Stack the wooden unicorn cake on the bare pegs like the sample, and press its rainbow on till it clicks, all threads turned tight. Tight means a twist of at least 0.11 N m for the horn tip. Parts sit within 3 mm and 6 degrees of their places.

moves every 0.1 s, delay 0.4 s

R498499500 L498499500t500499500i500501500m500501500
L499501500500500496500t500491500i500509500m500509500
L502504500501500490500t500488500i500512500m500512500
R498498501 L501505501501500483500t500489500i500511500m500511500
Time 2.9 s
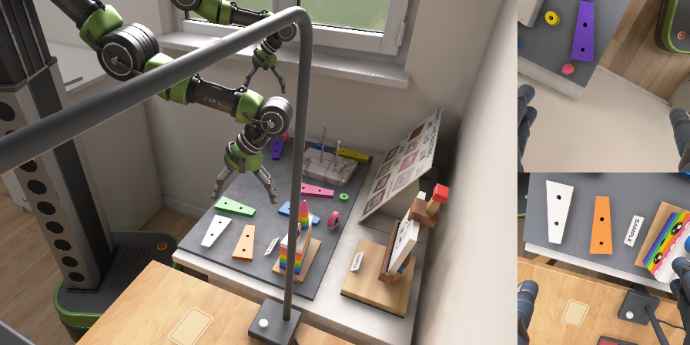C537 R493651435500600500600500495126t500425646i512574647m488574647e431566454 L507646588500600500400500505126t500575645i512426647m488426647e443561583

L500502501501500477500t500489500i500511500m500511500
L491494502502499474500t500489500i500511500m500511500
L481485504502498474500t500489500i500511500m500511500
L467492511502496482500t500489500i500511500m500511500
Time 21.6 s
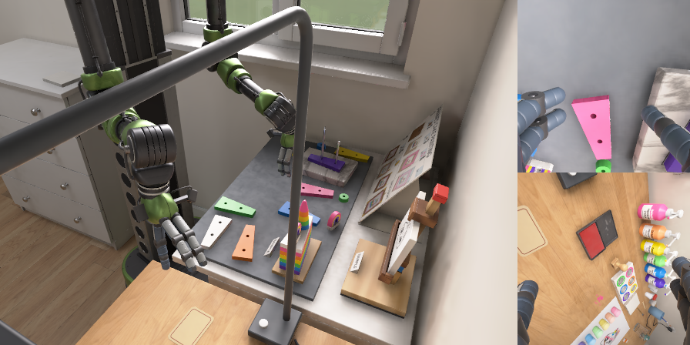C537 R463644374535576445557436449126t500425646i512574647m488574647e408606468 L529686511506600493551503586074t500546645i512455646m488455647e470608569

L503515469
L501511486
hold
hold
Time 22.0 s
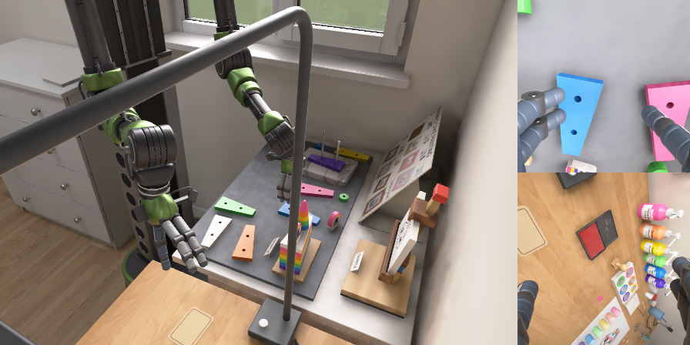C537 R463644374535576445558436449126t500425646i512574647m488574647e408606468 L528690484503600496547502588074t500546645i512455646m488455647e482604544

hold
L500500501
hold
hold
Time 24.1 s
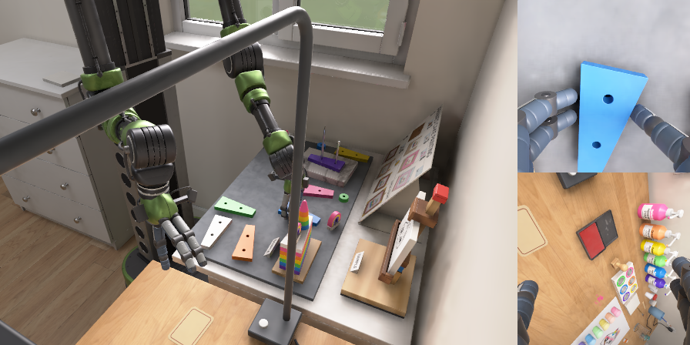C537 R462644374535576445557436449126t500425646i512574647m488574647e408606468 L530701476502600497546502589052t500535645i512466647m488466647e490596527

L499498501t500467487i500525492m500525492
L500495501500498500500t500470489
L501486504500491500500t500472490i500524493m500524493
L504478506500481500500t500473491m500523494
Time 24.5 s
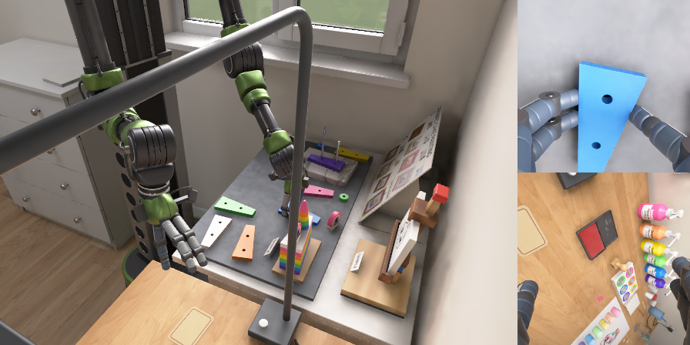C537 R463644374535576445557436449126t500425646i512574647m488574647e408606468 L530701476502600497546502589043t500531644i512470646m488471646e490596527

L507476513499466500500i500523494
L510477517498452499500t500474492i500522494m500522494
L513479521496444499500
L514480523494441498500t500475492
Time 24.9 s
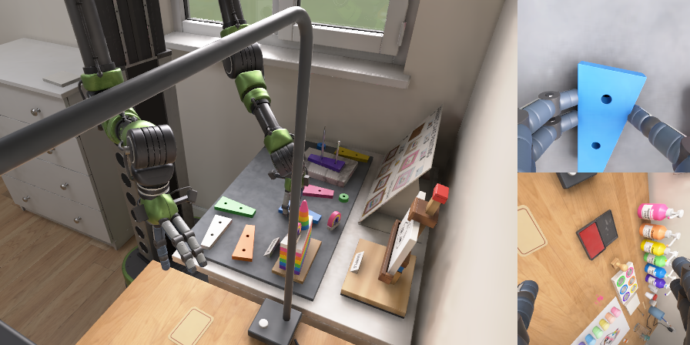C537 R463644374535576445557436449126t500425646i512574647m488574647e408606468 L530698477502600497540502592042t500530644i512470646m488471646e489597529

L514481525490441497500i500521494m500521494
L514479526488441497500t500476493
L515478527488441498500t500477493i500520494m500520494
L516477528490441500500i500520495
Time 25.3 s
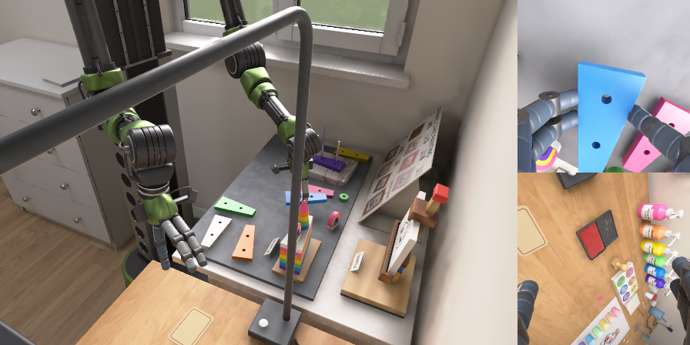C537 R463644374535576445557436449126t500425646i512574647m488574647e408606468 L534690482506600495481506598042t500530644i512470646m488471646e491599534

L518476528492441503500
L519474530494440506500m500519495
L521472532498440509500
L523470534501441512500
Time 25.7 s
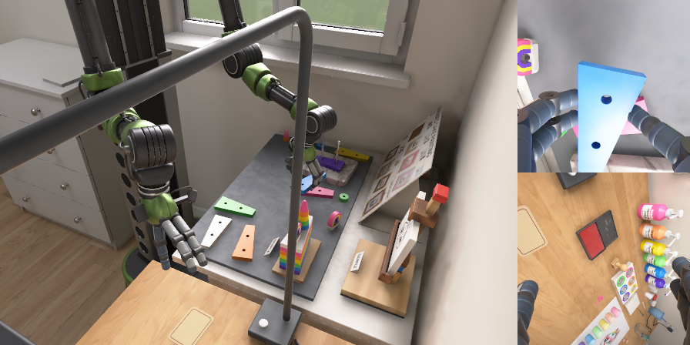C537 R463644374535576445557436449126t500425646i512574647m488574647e408606468 L540682491515598489421519558043t500530644i512470646m488471646e489604548

L526466538504442513500
L529463542505443513500
L532458548503446509500
L534456552502451505500t500478494i500519495
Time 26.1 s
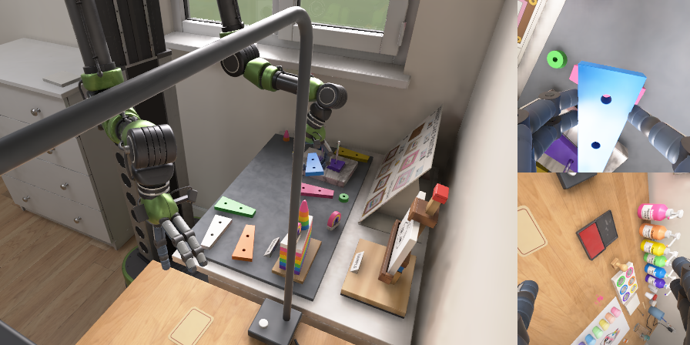C537 R463644374535576445557436449126t500425646i512574647m488574647e408606468 L547673502514599495402513486043t500530644i512470646m488471646e486606557

L532460552501462502500
L529470548501474500500
L521493534501486500500
L513513520501494500500
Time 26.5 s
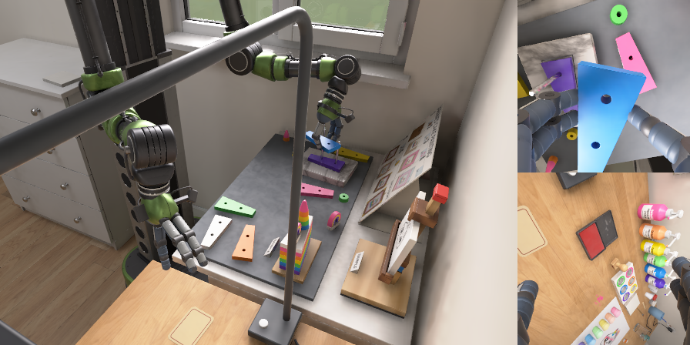C537 R463644374535576445557436449126t500425646i512574647m488574647e408606468 L558659518500600503433502426043t500530644i512470646m488471646e490606560

L505517509
L501510503
L499502501500500499500t500479494i500518495m500518495
hold
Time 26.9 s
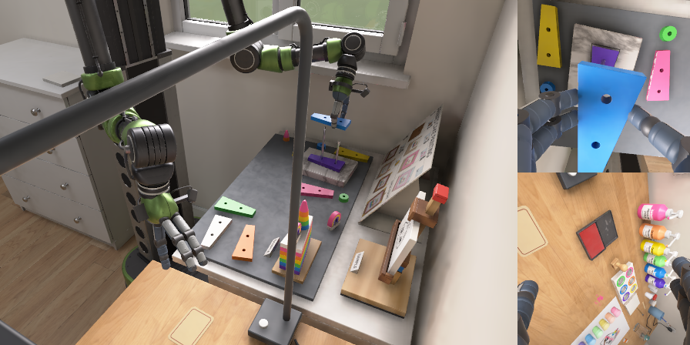C537 R463644375535576445557436449126t500425646i512574647m488574647e408606468 L568651533497600503459502409043t500530644i512470646m488471646e492605564

hold
hold
hold
L499501499501501500500
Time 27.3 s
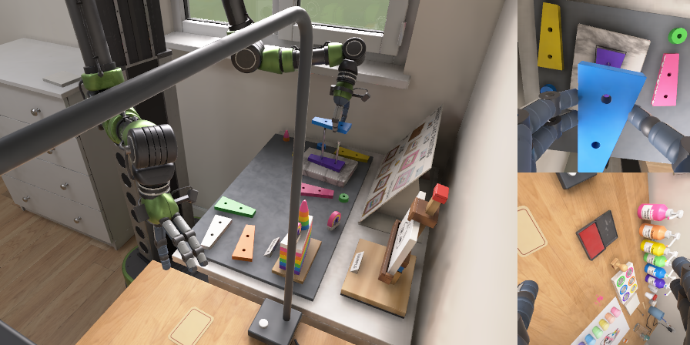C537 R463644374535576445558436449126t500425646i512574647m488574647e408606468 L569655535497600504460502408043t500530644i512470646m488471646e493605564

L499503498501502499500
L498506498501502499500
L498508500
L499509501
L499508501
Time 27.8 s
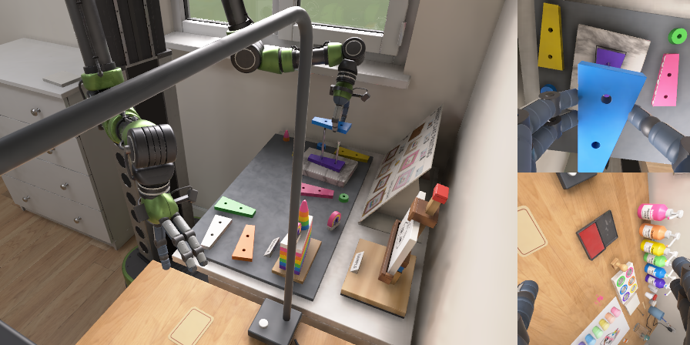C537 R463644374535576445558436449126t500425646i512574647m488574647e408606468 L569655534497600504460503409043t500530644i512470646m488471646e493605564

L499507500
L499506500
hold
hold
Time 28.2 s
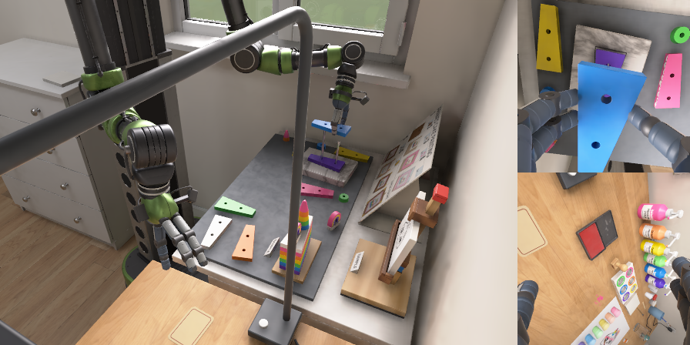C537 R463644374535576445557436449126t500425646i512574647m488574647e408606468 L569658534498600505458504409043t500530644i512470646m488471646e492605564

hold
hold
hold
hold
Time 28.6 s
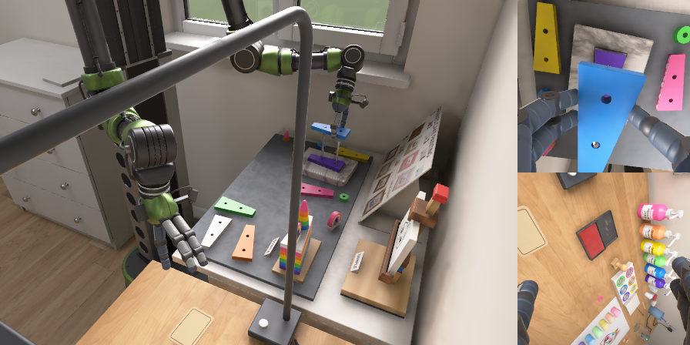C537 R463644374535576445558436449126t500425646i512574647m488574647e408606468 L569661534498600505458504409043t500530644i512470646m488471646e492605564

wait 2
L499505501
L499511501
L499515501
L499515500
L499513500
L499511500
L499506501
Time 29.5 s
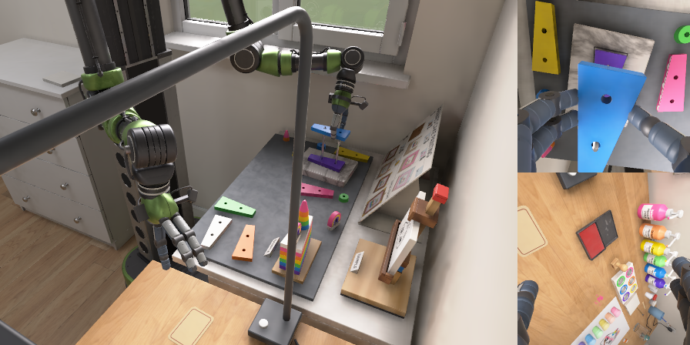C537 R463644374535576445557436449126t500425646i512574647m488574647e408606468 L569663534498600505458504409043t500530644i512470646m488471646e492605564

hold
L499500501
hold
hold
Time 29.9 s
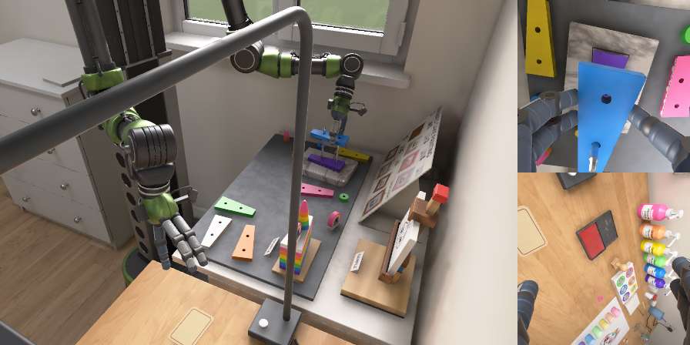C537 R463644374535576445558436449126t500425646i512574647m488574647e408606468 L569668534498600505458504409043t500530644i512470646m488471646e492605564

L499511500
L500524500
L500536500
L500542501
L499540501
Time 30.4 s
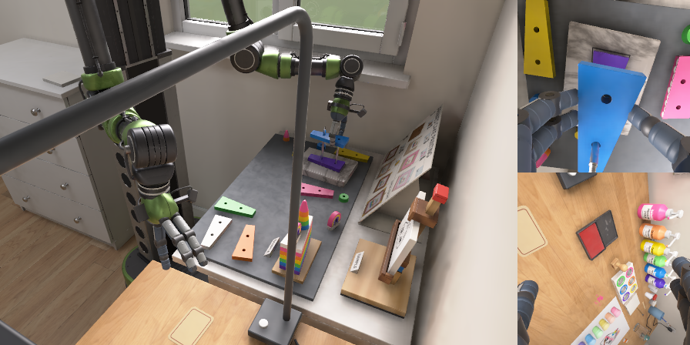C537 R463644374535576445557436449126t500425646i512574647m488574647e408606468 L569669534498600505458504409043t500530644i512470646m488471646e492605564

L498534501
L499523500
L499513500
L499505500
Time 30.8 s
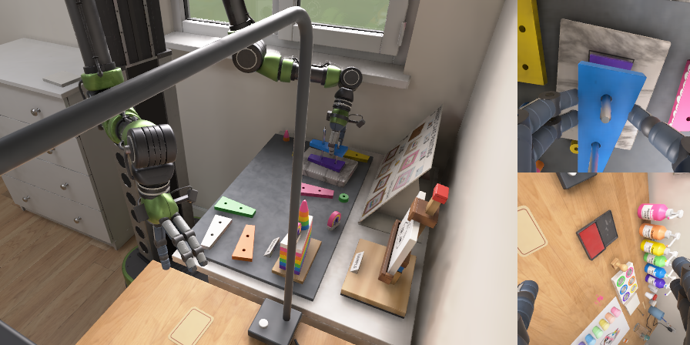C537 R463644374535576445557436449126t500425646i512574647m488574647e408606468 L569680534498600505458504409043t500530644i512470646m488471646e495605564

hold
hold
L499500501t500484496i500514496m500514496
Lt500495499i500505499m500505499
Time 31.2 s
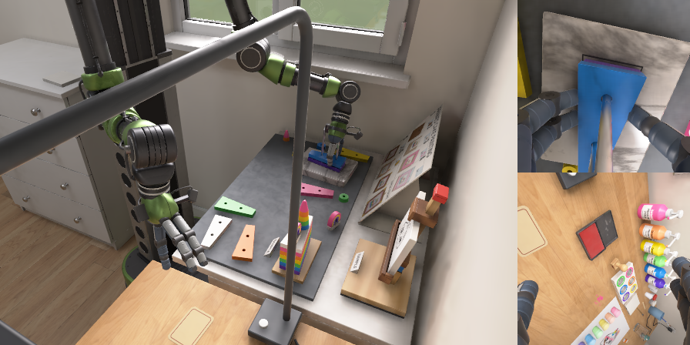C537 R463644374535576445558436449126t500425646i512574647m488574647e408606468 L569690534498600505458504409043t500530644i512470646m488471646e498604563

Lt500501500i500499500m500499500
L499499500t500502500i500498500m500498500
Lt500503500i500497500m500497500
L501496500t500504500i500496500m500496500
L507484497499498500500t500509500i500492500m500491500
L517471494497495499500t500507501
L530459488494492499500
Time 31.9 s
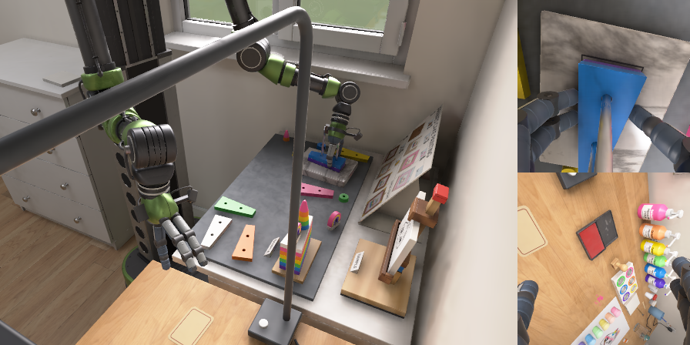C537 R463644374535576445557436449126t500425646i512574647m488574647e408606468 L569691534498600505458504409047t500533644i512468646m488469646e498604563

L541452484492489499500m500498500
L546447481490487499500
L546445479489486499500
L542444475489487499500
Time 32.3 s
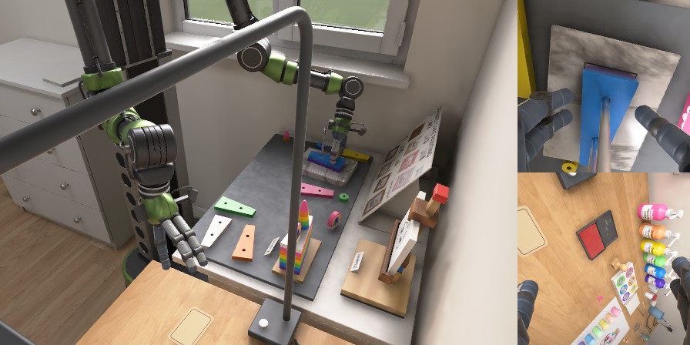C537 R463644374535576445557436449126t500425646i512574647m488574647e408606468 L572684532499600503461502408062t500540645i512461646m488461646e498604563

L533447468490489500500
L510465456493494501500
L485487446496499503500
L463508443499503503500
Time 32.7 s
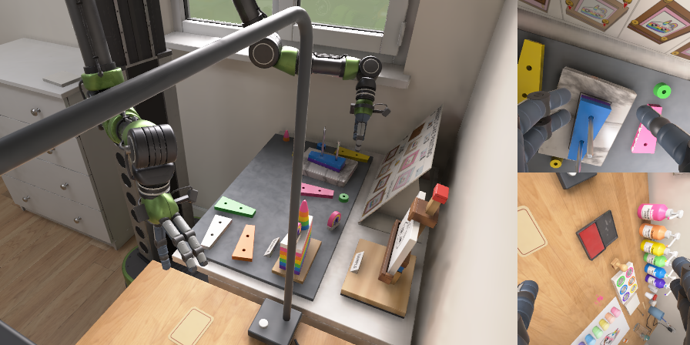C537 R463644374535576445558436449126t500425646i512574647m488574647e408606468 L589666525500600490477491403064t500541645i512460646m488460646e507600562

L452519446502505503500
L446524452503506502500
L443525456503506502500
L440525460503507502500
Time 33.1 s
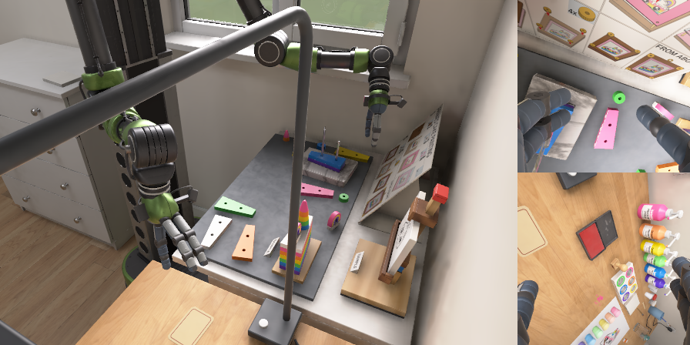C537 R463644375535576445558436449126t500425646i512574647m488574647e408606468 L592655508499598483484483403064t500541645i512460646m488460646e512598558

L438525463504507502500
L435525468504507502500
L433525471504507501500
L432525476504507501500
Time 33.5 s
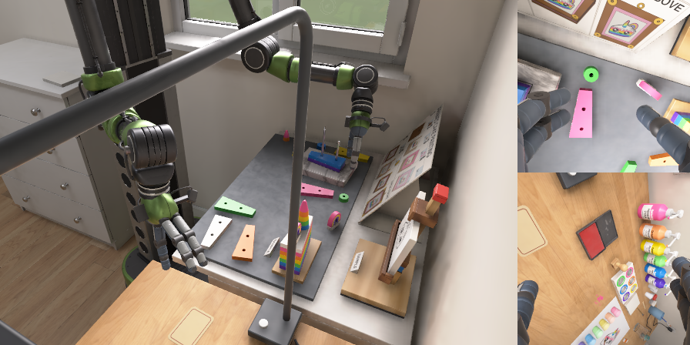C537 R463644374535576445557436449126t500425646i512574647m488574647e408606468 L572664490495599487477486404064t500541645i512460646m488460646e503601553

L430524480504508501500
L429524485504508501500
L428524489504508500500
L428524495504508500500
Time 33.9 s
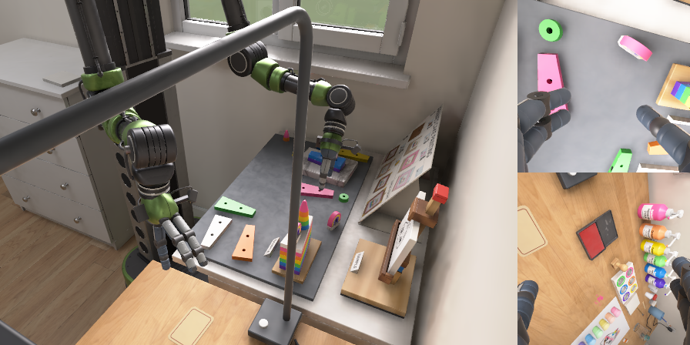C537 R463644374535576445557436449126t500425646i512574647m488574647e408606468 L548673478492599493469491405064t500541645i512460646m488460646e493604552

L429523500504509499500
L434521505503509499500
L441520507502508499500
L455519508502505500500
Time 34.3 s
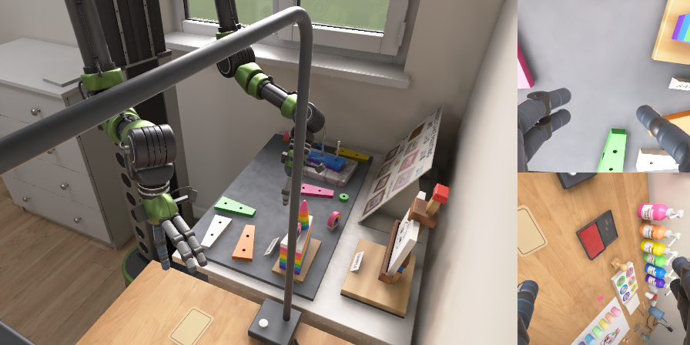C537 R463644374535576445557436449126t500425646i512574647m488574647e408606468 L523682473492600500459497409064t500541645i512460646m488460646e483606554

L469519507501504500500
L484513505
L493506502500501500500
hold
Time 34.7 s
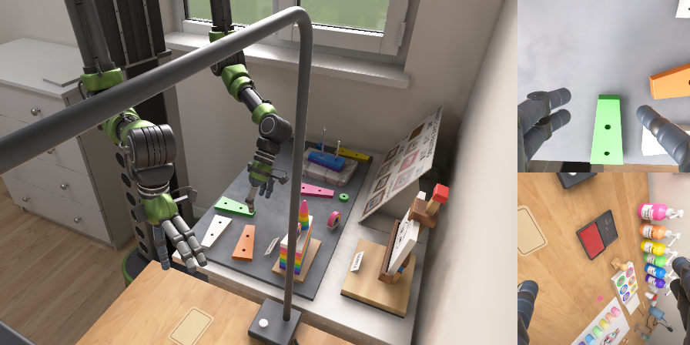C537 R462644374535576445557436449126t500425646i512574647m488574647e408606468 L499690474494600505450501413064t500541645i512460646m488460646e475608560

hold
hold
hold
hold
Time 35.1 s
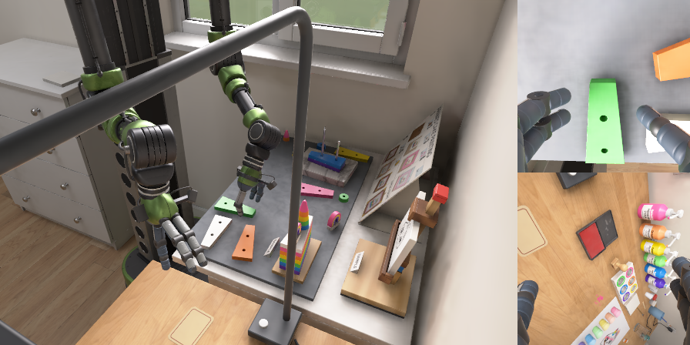C537 R463644374535576445557436449126t500425646i512574647m488574647e408606468 L493695476494600507448503415064t500541645i512460646m488460646e473608561

L501499501
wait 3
L500508501t500496500i500504500m500504500
L500515502t500488500i500512500m500512500
L500517502t500488500
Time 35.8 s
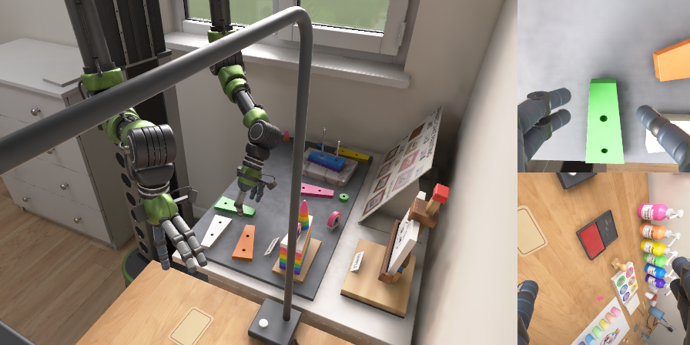C537 R463644374535576445557436449126t500425646i512574647m488574647e408606468 L494694476494600507448502415064t500541645i512460646m488460646e473608561

L500514501t500496500i500503500m500503500
L500508501t500485496i500511498m500511498
Lt500497500i500501500m500502500
Lt500485496i500512498m500512498
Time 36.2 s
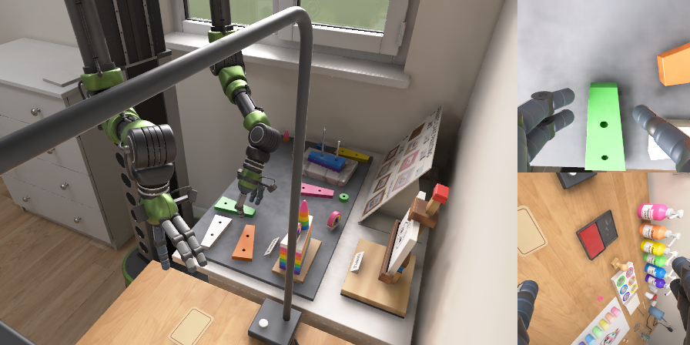C537 R463644374535576445557436449126t500425646i512574647m488574647e408606468 L494698476494600507448503415051t500535645i512466646m488466646e474608560

Lt500476491i500520495m500520495
Lt500504502i500499501m500499501
Lt500508503i500496502m500496502
Lt500510503m500495501
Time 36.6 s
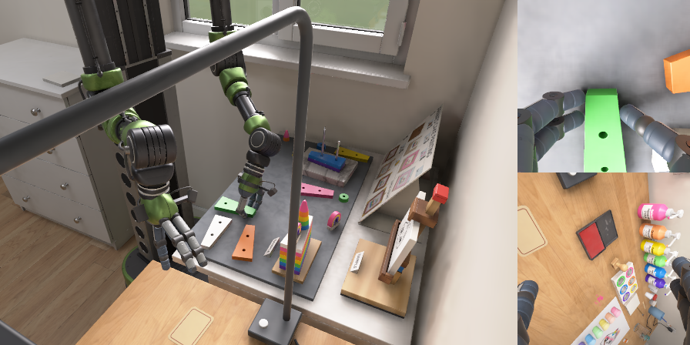C537 R463644374535576445557436449126t500425646i512574647m488574647e408606468 L494701476494600507448502415034t500525644i512474645m488474646e475607559

Lt500498500i500503500m500503500
Lt500481494i500515496m500516496
Lt500468486i500525491m500526491
Lt500467483i500526489m500527489
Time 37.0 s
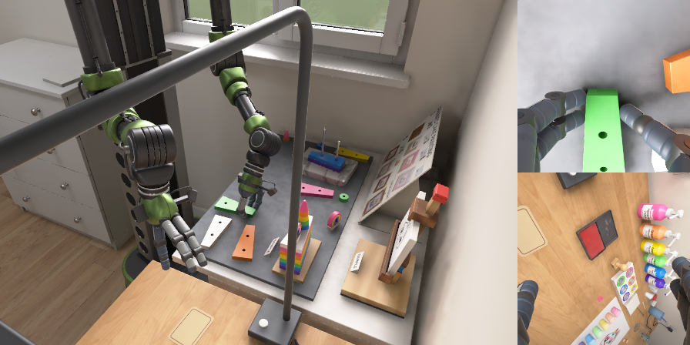C537 R463644374535576445557436449126t500425646i512574647m488574647e408606468 L494700476494600507448502415033t500525645i512475646m488474647e475607559

Lt500470485i500526490
L500499501t500475488i500524491m500524491
L500496501499502500500t500481492i500519493m500520493
L503487503499509500500t500483494i500517495m500518494
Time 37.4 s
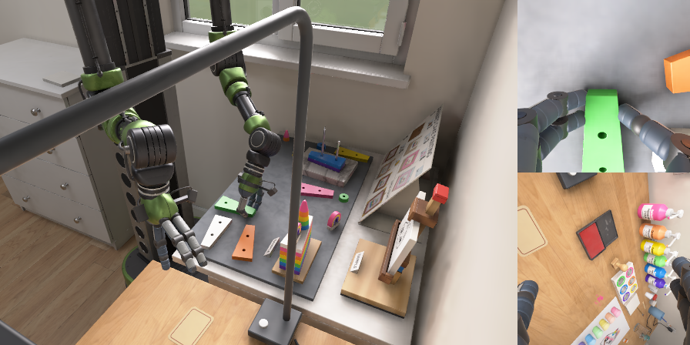C537 R463644374535576445557436449126t500425646i512574647m488574647e408606468 L494701476494600507448503415026t500520644i512477646m488477646e475608559

L508478505500519500500
L515475508500535500500t500482493
L521478511500547500500t500480492i500517494m500519493
L525481513499555498500t500478491i500519494m500520493
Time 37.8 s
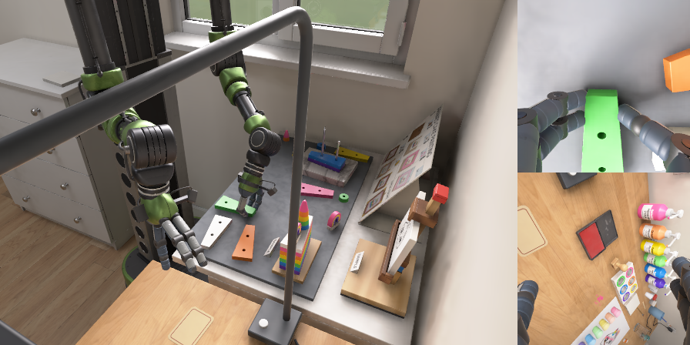C537 R463644374535576445557436449126t500425646i512574647m488574647e408606468 L494700476494600506446502416026t500521644i512477646m488477646e475608559

L526482515497557497500t500476490i500521493m500522492
L527481516495558493500t500475489i500522492m500523491
L528481518493557490500i500521492
L529480519492557486500t500476490m500522492
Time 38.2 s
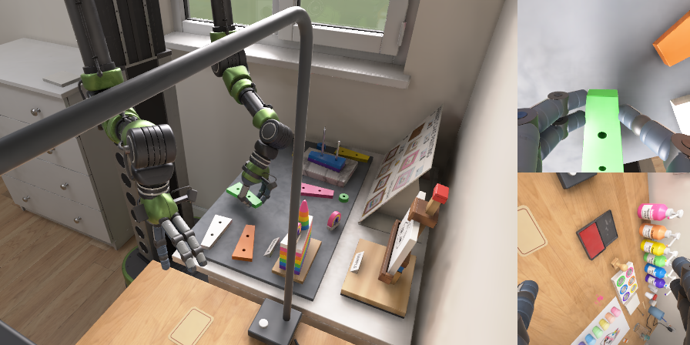C537 R463644374535576445557436449126t500425646i512574647m488574647e408606468 L500692479498600508415502447026t500521644i512478646m488477646e476607557

L529480520493556483500i500520493m500521492
L530479521495555481500
L532478523499555480500
L535477527504555480500t500477490i500519493
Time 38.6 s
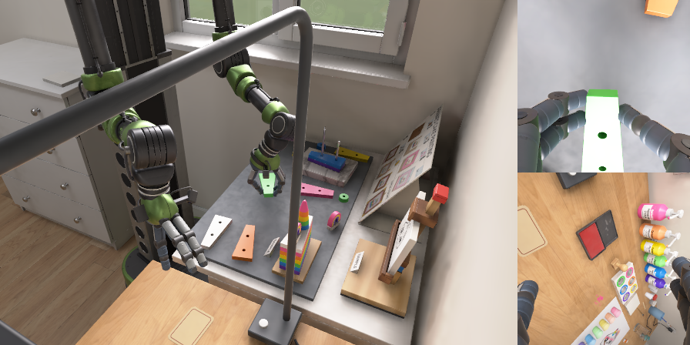C537 R463644374535576445557436449126t500425646i512574647m488574647e408606468 L510685484510599497402511516026t500521644i512478646m488477646e479607555

L537475531510555482500
L538474536516554488500
L538472540522553494500
L538472547524551501500
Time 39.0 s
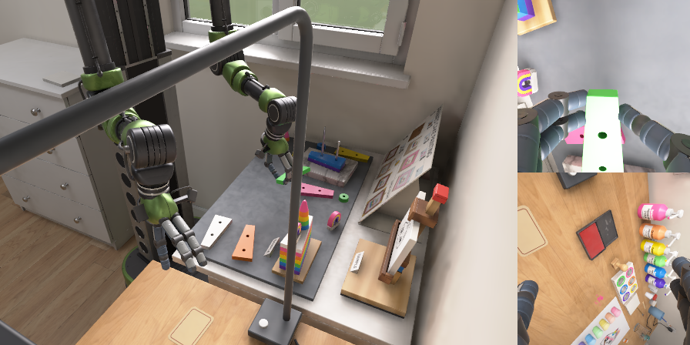C537 R463644374535576445557436449126t500425646i512574647m488574647e408606468 L522678491524595478439532573026t500521644i512478646m488477646e474608562

L536472553523548506500
L533473561518542507500
L530473566511535504500
L526475566505526501500
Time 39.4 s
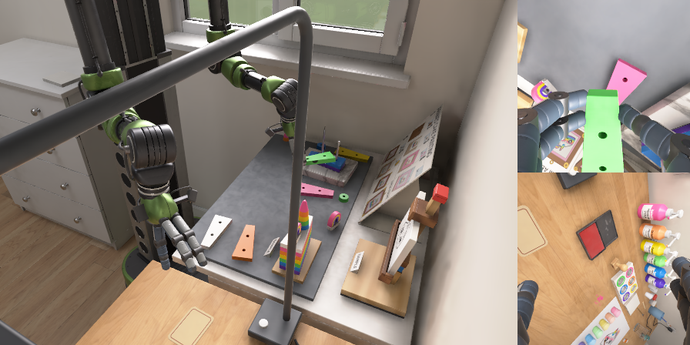C537 R463644374535576445557436449126t500425646i512574647m488574647e408606468 L536668504520596480503520598026t500521644i512478646m488477646e472608567

L522478561502518499500
L517487549501510499500
L513496536501505499500
L508501521
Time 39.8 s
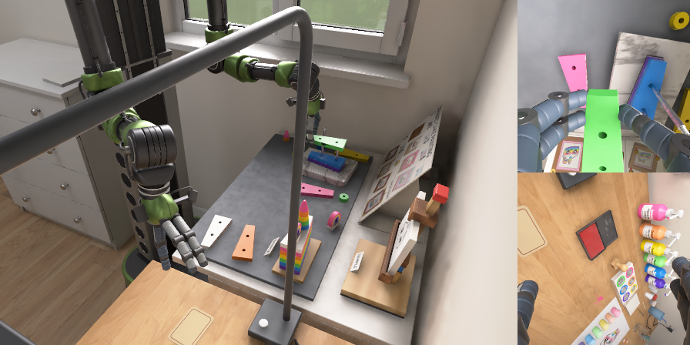C537 R463644374535576445558436449126t500425646i512574647m488574647e408606468 L547659525505600492550504587026t500521644i512478646m488477646e470608569

hold
Lt500480492i500518494m500519493
L499499501500500499500t500485495i500514496m500515495
hold
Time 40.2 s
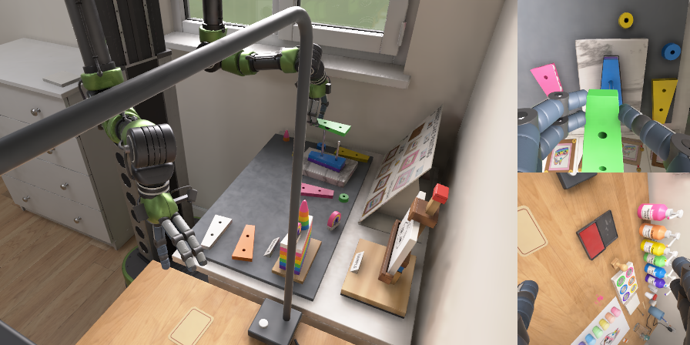C537 R463644374535576445557436449126t500425646i512574647m488574647e408606468 L553655542504600492560503580026t500521644i512478646m488477646e464608572

hold
L499500501498498499500
L498502502497497499500
L498506502497498499500
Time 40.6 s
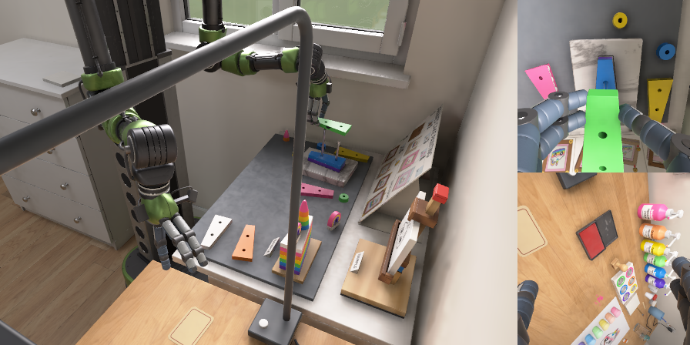C537 R463644374535576445557436449126t500425646i512574647m488574647e408606468 L554655543505600493561503579027t500521644i512478646m488477646e463608572

L499509501
L499509501
L500508500
L499507501
